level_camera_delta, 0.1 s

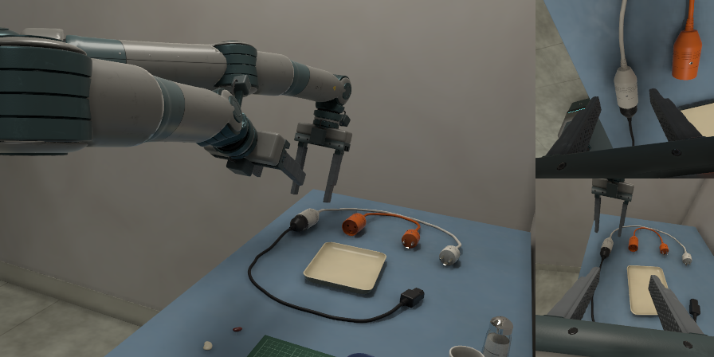R 40 305 1004, 42 52 74, 88 -3 -48, 76. L 137 448 1322, -14 97 -22, 87 1 -49, 76. Camera 1330, 2 30 95, 100 -7 0

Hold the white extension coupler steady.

R503501511504506501500 L502513500499505499500
